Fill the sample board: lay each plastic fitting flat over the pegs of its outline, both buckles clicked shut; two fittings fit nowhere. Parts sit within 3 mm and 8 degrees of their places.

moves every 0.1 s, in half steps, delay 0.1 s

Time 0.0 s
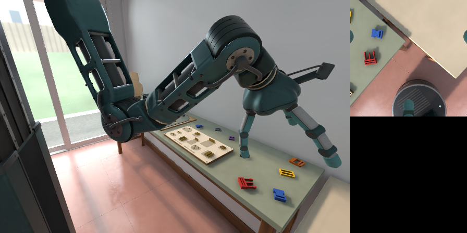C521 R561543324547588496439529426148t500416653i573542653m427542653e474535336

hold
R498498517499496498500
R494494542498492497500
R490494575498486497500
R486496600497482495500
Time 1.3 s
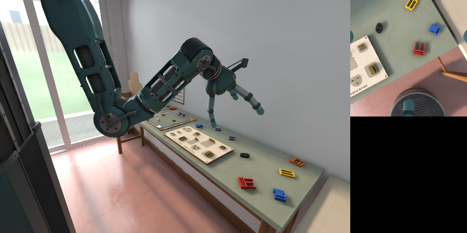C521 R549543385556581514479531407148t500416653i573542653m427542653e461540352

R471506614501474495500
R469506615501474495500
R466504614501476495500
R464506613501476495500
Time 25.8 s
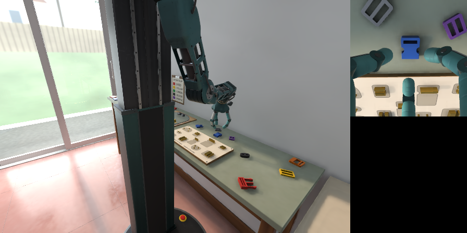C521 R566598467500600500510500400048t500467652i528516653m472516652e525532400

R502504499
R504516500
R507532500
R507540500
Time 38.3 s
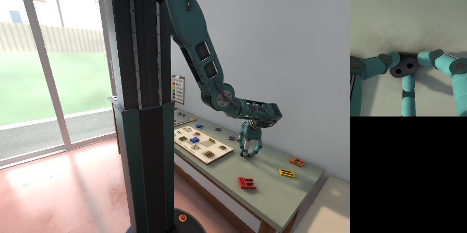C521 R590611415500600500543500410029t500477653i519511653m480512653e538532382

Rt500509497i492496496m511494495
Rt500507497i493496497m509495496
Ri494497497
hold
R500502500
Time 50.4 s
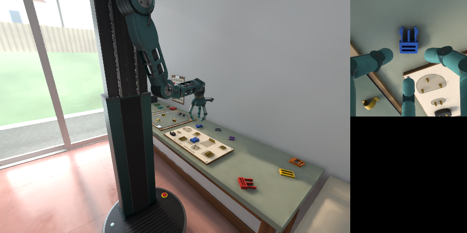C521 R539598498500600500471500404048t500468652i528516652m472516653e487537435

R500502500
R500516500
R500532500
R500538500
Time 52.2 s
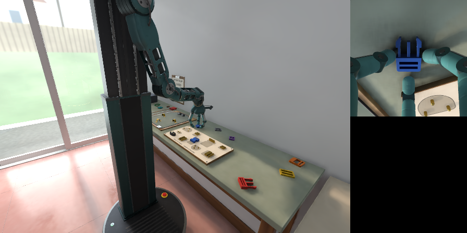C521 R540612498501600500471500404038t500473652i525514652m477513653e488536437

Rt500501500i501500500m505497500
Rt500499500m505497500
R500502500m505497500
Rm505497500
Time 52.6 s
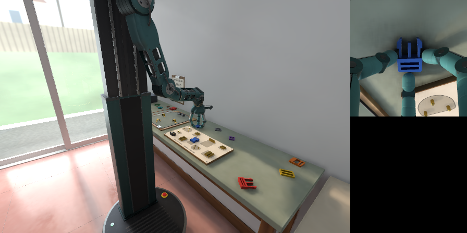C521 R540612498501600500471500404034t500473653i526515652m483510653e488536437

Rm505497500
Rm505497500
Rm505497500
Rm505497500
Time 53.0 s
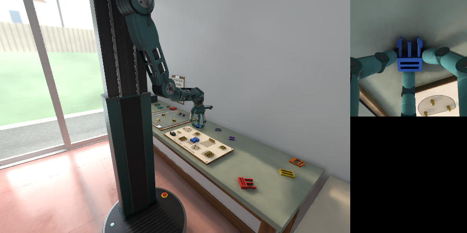C521 R540612498501600500471500404030t500473653i526515652m488507653e489536437

Rm505497500
Rm505497500
Rm505497500
Rt500504499i496498499m503498498
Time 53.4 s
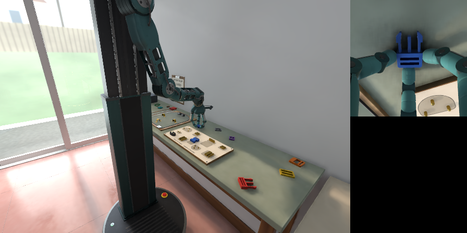C521 R540612498501600500471500404026t500473653i526515652m494504653e489536437

Rt500507497i492495497m506496495
Rt500508497i490494496m507496494
Rt500506498i493496497m505497496
Rm504498498
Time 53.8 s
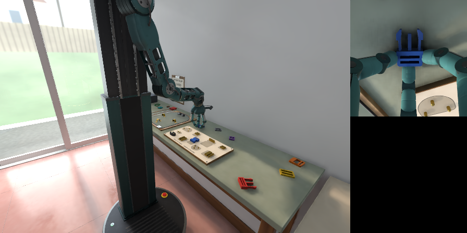C521 R540612498501600500471500404021t500476652i524514652m496502651e489536437

hold
R500502500
hold
hold
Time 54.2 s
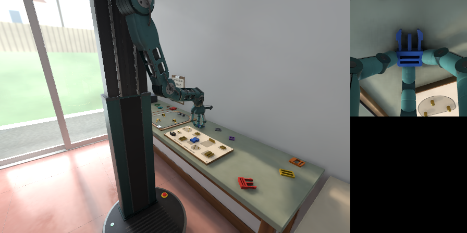C521 R540612498501600500471500404021t500476652i524514652m496503651e489536437

hold
R500490500
R500474496
R500446479508498493500
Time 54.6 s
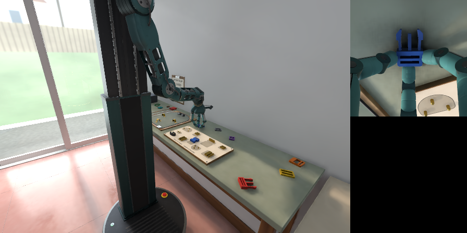C521 R540608497501600500471501404021t500476652i524514652m496503651e488536436

R497424455515494487500
R490420423521488476500
R484430396523484468500t500507497i491496497m505497496
R476446382519484468500i490495497m506497496
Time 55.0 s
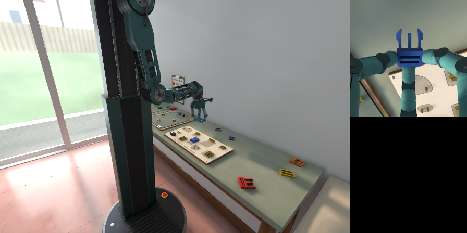C521 R538593481519597517481520404021t500476652i524514652m496502651e472541420

R469456379511482471500t500508497i489495496m506497496
R462468381500482479500i489495496
R454478384490480487500i490495496
R447490388482480501500i489495496
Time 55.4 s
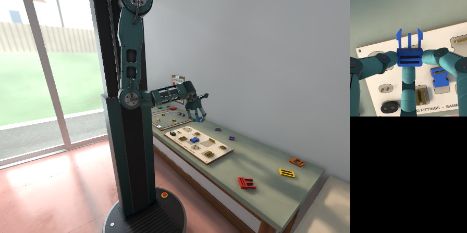C521 R531587459529594520495522403021t500476652i524514652m496502651e451540411

R440500392476480514500
R437520403473480529500
R439540418474482538500
R456554444480486533500
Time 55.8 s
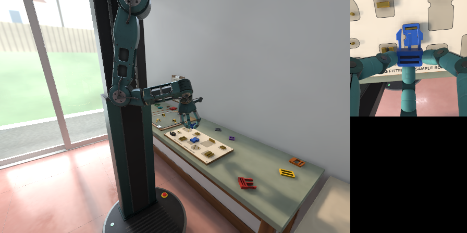C521 R518590438511599507507506400021t500476652i524514652m496502651e447539415

R476554470487492521500
R490536487t500506498i491496497m504498498
R495514496499500505500i492497497m503499499
R500502500499500503500t500505498i492497497m502499499
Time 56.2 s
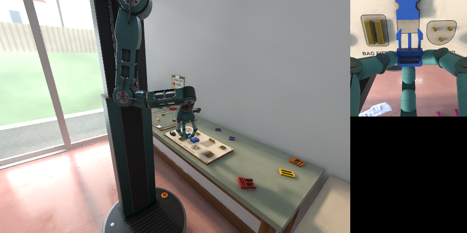C521 R514598434501600502510502400021t500476652i524514652m496503651e450540415

Ri492497498
Ri492497497
R500502500i492497497
R501514502500498496500i492497497
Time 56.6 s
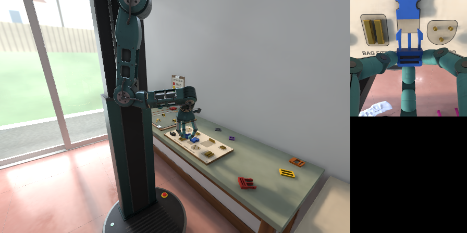C521 R514598434500600501510501401022t500475652i524514652m495503651e450540415

R499526503500498493500i492498497
R499534503500498493500i492498497
R499534503499498494500i492498497
R501532502i492498498
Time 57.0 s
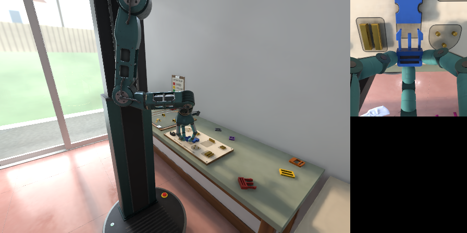C521 R515604435505600501512501401022t500475652i524514651m495503651e448539415

R500526500i492498498
R500520500i492498497
R500514500i492498497
Ri492498497
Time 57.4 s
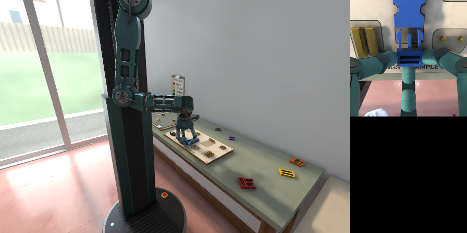C521 R515609435505600501512500401022t500476652i524514651m495503651e449539415

R500502500i492498497
Rt500506498i490497497m504498498
Ri491498497m503499498
Rt500507498i489497497m505498498
R503502501504504502500t500508497i488496496m506497497
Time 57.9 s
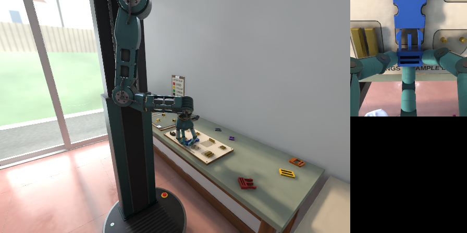C521 R515609435505600501512501401021t500476652i524514651m495503651e449539415

R506502503506506506500i488496496m505497497
R508502507i488496496
R509502508i488496496m505498497
R512502509i488496496m505498497
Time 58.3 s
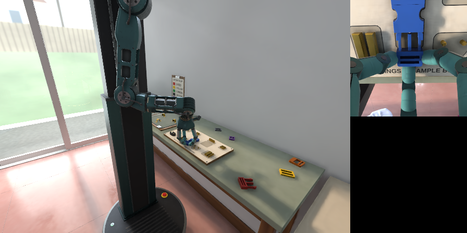C521 R516609436503600503509503400021t500476652i524514651m496502651e451540415

R516500512i488497496m505498497
R517500513i488497496m505498497
R519502512t500506498i490497497m504498498
R511502507t500505499i492498498m503499499
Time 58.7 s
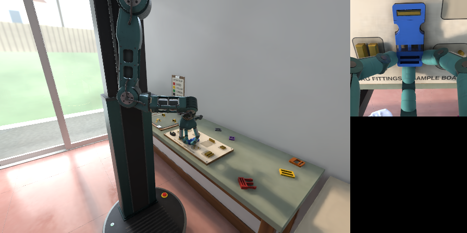C521 R519609439503600503509503400021t500476652i524514651m496502651e454540415

Rt500506498i491498497m503499498
Ri490498497m504498498
Rt500508497i489497496m505498497
R501502502i488497496m506497497
R504502502i488497496m506497497
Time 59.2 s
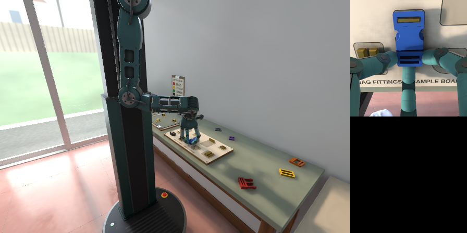C521 R520609439503600504509503400021t500476652i524514651m496502651e455540415

R507502505i488497496m505497497
R507502505i488497496
R507502505i488497496
R507502505i488497496m506497497
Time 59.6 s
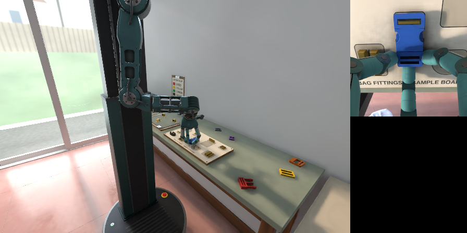C521 R520609439502600503509503400021t500476652i524514651m495503651e456541415

Ri488497496m506497497
R503502501i488497496m505498497
R499502498i488497496m505498497
R496502498i488497496m506497497
R495502496i488497496m506497497
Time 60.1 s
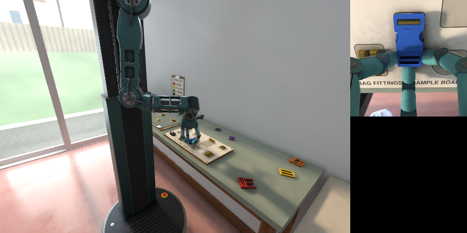C521 R520609439503600504509503400021t500476652i524514651m496503651e455541415

Ri488497496m506497497
Ri488497496m505498497
Ri488497496m505498497
Ri488497496m505498497
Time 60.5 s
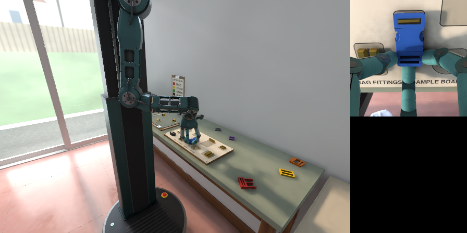C521 R520609439503600504509503400021t500476652i524514651m496502651e455540415

Rt500506498i491498497m504498498
R500502500t500502499i497499499m501499499
R501502502t500499500i501500500m499500500
R501500502t500499500m499501500
Rt500498500i502501500m498501500
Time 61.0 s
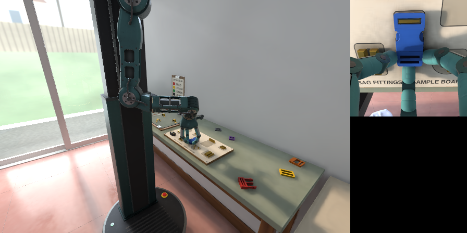C521 R520609439503600504509503400024t500474652i525515651m495503651e455541415

Rt500498500i502501500m498501500
Rt500494500i505503500m493504500
R502498499t500491500i509505501m486508501
Rt500492500i510506501m482510501
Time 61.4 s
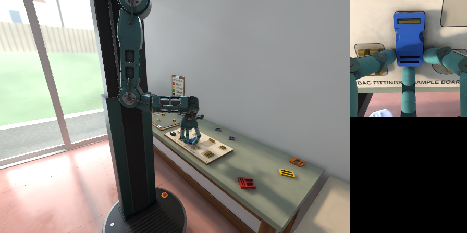C521 R520609439503600503509503400036t500468652i530517651m488507651e455541415

R500492500t500498500i506504501m485509501
R500486500t500502500i500500501m489506501
R500478500t500504500i496498500
R500472500i495497500m498501500
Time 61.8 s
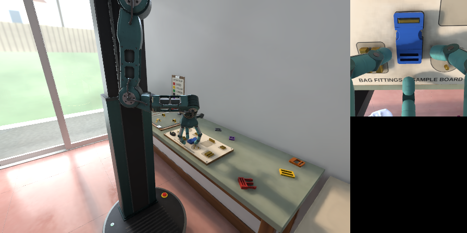C521 R520606439503600504509503400052t500467652i534519653m473516652e455540415

R500468500i495497500
R500470500i495497500
R500480500
hold
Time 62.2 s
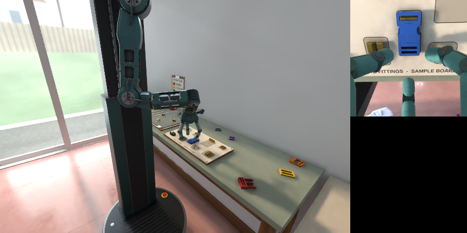C521 R520600439503600504509503400046t500469652i528516652m473516652e454540415

hold
hold
R502472503501492495500t500504500i496498500m504498500
R506444506505484485500
R511432512508470474500t500504500i496498500
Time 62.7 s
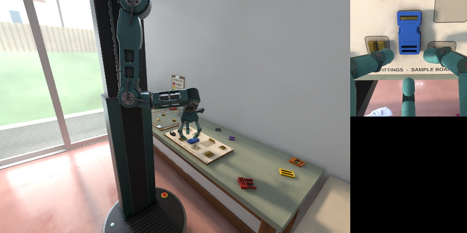C521 R521596440505600505513504401042t500471652i526515652m474515652e453540415

R514436517509460467500t500501500i499499500
R518444520506452462500t500503500i495497499m504498499
R519454521505452460500t500501500i498499500m501499500
R519462521502452460500t500501500i498499499m501499500
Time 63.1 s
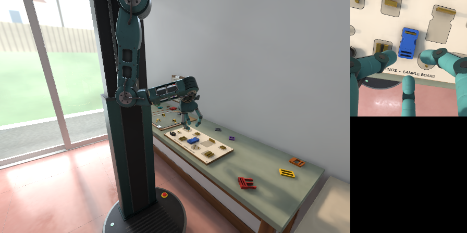C521 R524584443527595515542502409034t500474652i522512652m478513652e451540414

R517464522498452460500t500504499i495497498m505497499
R518468524495450459500t500501500i499499500m501500500
R521470525492452458500t500503499i496498499m504498499
R522472526488452459500t500499501i503502501m498501501
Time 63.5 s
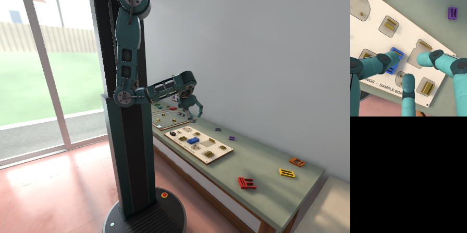C521 R529576449546585526569484430028t500477652i519511651m480511651e451540414

R522474526486454460500
R521476529484454461500
R521476529480454461500
R521476532477456460500
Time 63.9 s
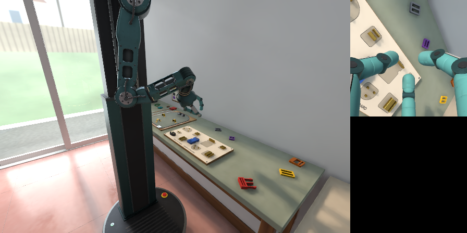C521 R534570455559572536579455459032t500476652i521512652m479512652e453540412

R521480532475456461500
R522480534472456463500
R522482534468458465500
R520482535468460468500
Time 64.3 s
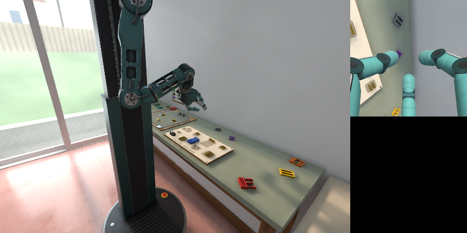C521 R538566462565562543571430495032t500476652i521512652m479512652e458541411

R519484533470462471500
R516488528473470477500
R511492519478478482500
R506496510488488491500
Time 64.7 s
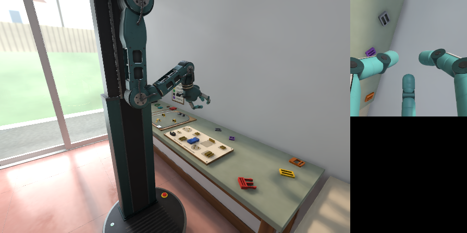C521 R542562469566559547551419529032t500476652i521512652m479512652e463541413

R502498503
hold
R500500500500500500500
R500500500
B496500500
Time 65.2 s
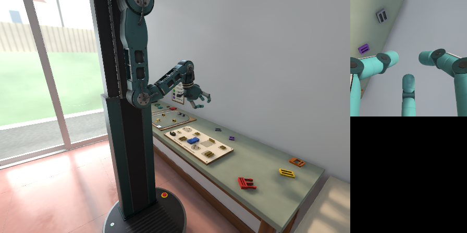C521 R543562469565559547550419532032t500476652i521512652m479512652e464541414

B488500500
B478500500
B470500500
B462500500
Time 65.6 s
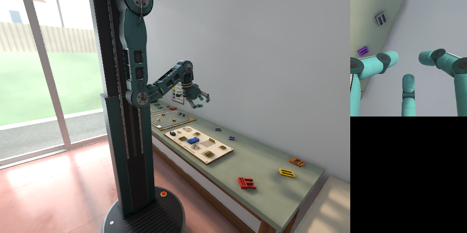C521 R540562473565559547550419532032t500476652i521512652m479512652e459541420

B454500500
B448500499
B442500499
B437500499
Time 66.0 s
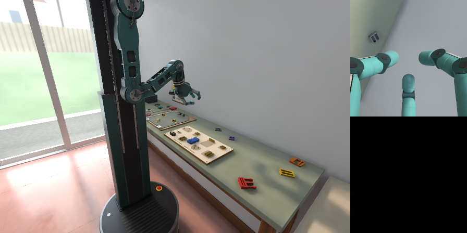C521 R528562490565559547550419532032t500476652i521512652m479512652e447541437

B432500500
B430500499
B428500499
B427500499
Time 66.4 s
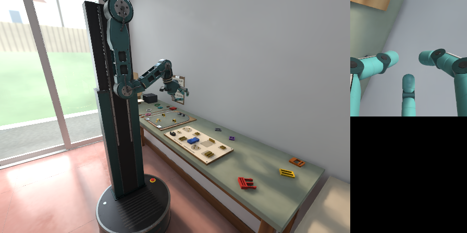C521 R511562513566559547550419532032t500476652i521512652m479512652e430541461

B427500500
B428500500
B431500499
B435500499
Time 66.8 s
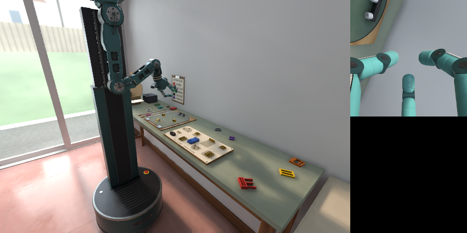C521 R493562538566559547550419532032t500476652i521512652m479512652e412541485

B440500499
B445500500
B451500500
B458500500
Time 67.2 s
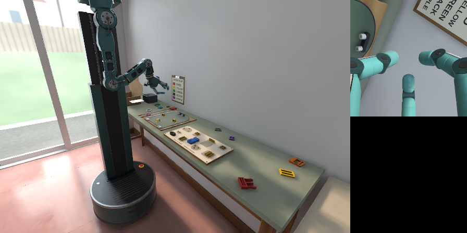C521 R477562560566559547550419532032t500476652i521512652m479512652e398541504

B466500500
B475500500
B484500500
B492500500
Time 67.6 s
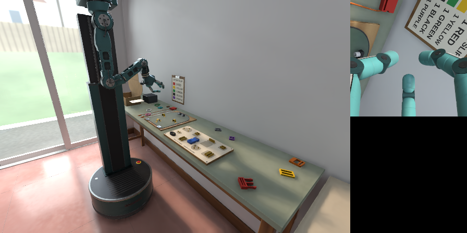C521 R470562569566559546550419532032t500476652i521512652m479512652e391541514

hold
hold
hold
hold
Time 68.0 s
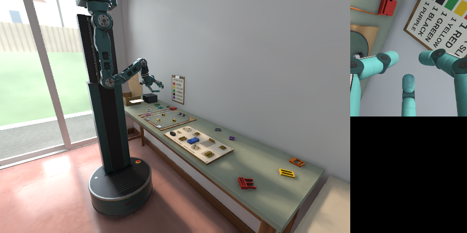C521 R470562569566559547550419531032t500476652i521512652m479512652e391541514

hold
R498502501
R500512500e500512500
R502528499e500528500
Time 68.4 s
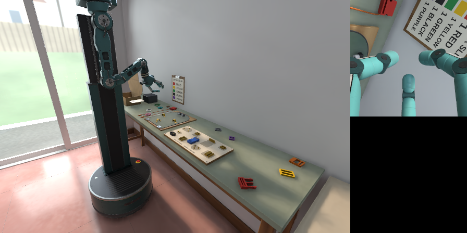C521 R470563569566559547550419532032t500476652i521512652m479512652e391542514

R502542499e500540500
R500552500e496542498
R498550501e496542498
R498546501e499542498
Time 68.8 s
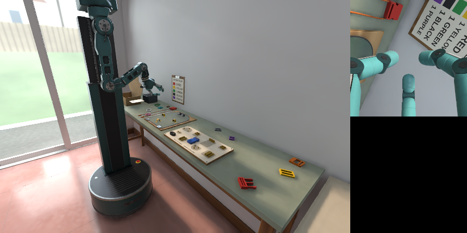C521 R470572569566559547550419532032t500476652i521512652m479512652e391550514

R500540500e500542500
R499540498e500542500
R502540499e500542500
R500542500e500542500
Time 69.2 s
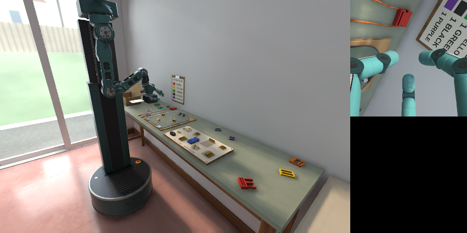C521 R470581569566559547550419531032t500476652i521512652m479512652e390559514

R500534500e504542502
R500520500e505536504
R500506500
hold
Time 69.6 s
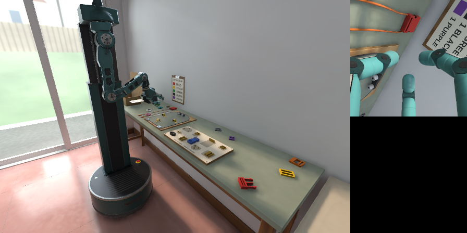C521 R470587569566559547550419531032t500476652i521512652m479512652e391566514

hold
hold
hold
R505492509493490492500
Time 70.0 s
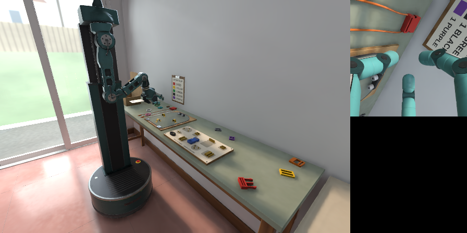C521 R470587569566559547550419532032t500476652i521512652m479512652e391566514

R509482520483480482500
R513484530473470474500
R515494538465464472500
R517502541461460472500
